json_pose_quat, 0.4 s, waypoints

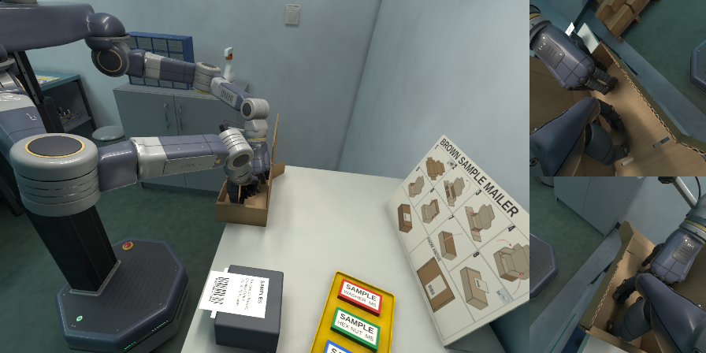R 526 -85 824, -1 -19 -98, 8 98 -19, 35, tips 14 22 124, 24 73 126, 6 73 125, -10 40 66, -21 39 59. L 570 47 816, 16 23 -96, -2 97 23, 27, tips 15 -21 125, 22 -57 121, 6 -69 122, -10 -40 66, -22 -39 60. Base. Camera 625 -649 1319, -3 83 -56, 100 8 6
{"right": {"position": [0.526, -0.085, 0.824], "rotation": [0.002, -0.038, -0.995, 0.094], "gripper": 0.035, "thumb": [0.014, 0.022, 0.124], "index": [0.024, 0.073, 0.126], "middle": [0.006, 0.073, 0.125], "ring": [-0.010, 0.040, 0.066], "little": [-0.021, 0.039, 0.059]}, "left": {"position": [0.570, 0.047, 0.816], "rotation": [0.080, 0.001, 0.990, 0.116], "gripper": 0.027, "thumb": [0.015, -0.021, 0.125], "index": [0.022, -0.057, 0.121], "middle": [0.006, -0.069, 0.122], "ring": [-0.010, -0.040, 0.066], "little": [-0.022, -0.039, 0.060]}, "base": [0.000, 0.000, 0.000]}

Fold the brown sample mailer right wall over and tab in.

{"right": {"position": [0.528, -0.073, 0.835], "rotation": [0.003, -0.040, -0.995, 0.094], "gripper": 0.041, "thumb": [0.016, 0.017, 0.124], "ring": [-0.010, 0.040, 0.065]}, "left": {"position": [0.571, 0.058, 0.794], "rotation": [0.073, 0.000, 0.988, 0.136], "gripper": 0.048, "thumb": [0.015, -0.021, 0.124], "index": [0.025, -0.089, 0.127], "middle": [0.007, -0.079, 0.129], "little": [-0.021, -0.039, 0.060]}}
